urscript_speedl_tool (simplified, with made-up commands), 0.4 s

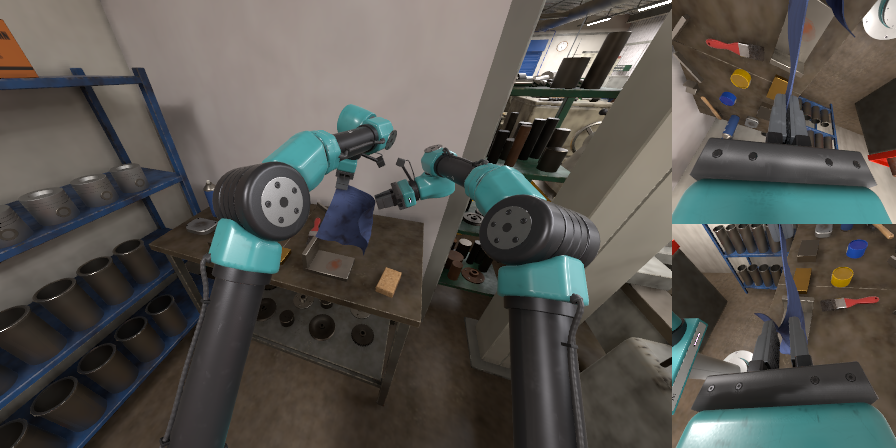R 144 355 649, -93 37 2, 2 -1 100, 16. L 19 302 665, -18 98 13, -11 11 -99, 2. Camera 659, 0 57 82, 100 0 0

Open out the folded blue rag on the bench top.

right: speedl(in_tool([-0.014, -0.002, -0.032, -0.04, 0.00, 0.02]), a=5)
right: rq_move(152)
left: speedl(in_tool([0.000, -0.004, -0.004, 0.01, -0.34, -0.15]), a=5)
left: rq_move(255)
